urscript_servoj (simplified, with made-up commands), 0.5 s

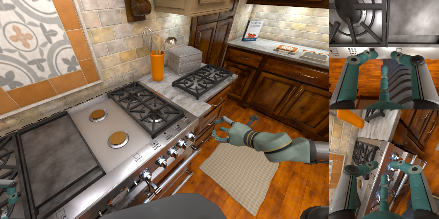R joints 56 90 -88 138 12 -45 -85, 441 -358 115, 83 16 -53, -52 -10 -85, 34, tips 0 -25 146, 22 13 146, -22 13 146. L joints 109 84 -108 135 -123 108 -14, 306 381 138, 0 0 -100, 86 -50 0, 35, tips 0 26 147, 22 -12 147, -22 -13 147. Torso joints 459. Base. Head -14 41. Camera 106 -22 587, 73 -19 -66, -25 -97 0
right: servoj([0.9690, 1.5693, -1.5319, 2.4100, 0.2146, -0.7933, -1.4752])
right: rq_move(193)
right: set_thumb([0.000, -0.025, 0.146])
right: set_index([0.022, 0.013, 0.146])
right: set_middle([-0.022, 0.013, 0.146])
left: servoj([1.8960, 1.4735, -1.8935, 2.3613, -2.1492, 1.8805, -0.2448])
left: rq_move(192)
left: set_thumb([0.000, 0.026, 0.147])
left: set_index([0.022, -0.012, 0.147])
left: set_middle([-0.022, -0.013, 0.147])
set_torso([0.459])
set_base([0.000, 0.000, 0.0000])
set_head([-0.2495, 0.7211])

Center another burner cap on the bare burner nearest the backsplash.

right: servoj([0.9695, 1.5681, -1.5315, 2.4096, 0.2171, -0.7946, -1.4764])
right: rq_move(194)
right: set_thumb([0.000, -0.024, 0.146])
right: set_middle([-0.023, 0.013, 0.147])
left: servoj([1.8955, 1.4730, -1.8938, 2.3596, -2.1490, 1.8796, -0.2456])
left: rq_move(191)
left: set_thumb([0.000, 0.027, 0.147])
left: set_index([0.022, -0.013, 0.147])
set_base([-0.087, 0.139, 0.0019])
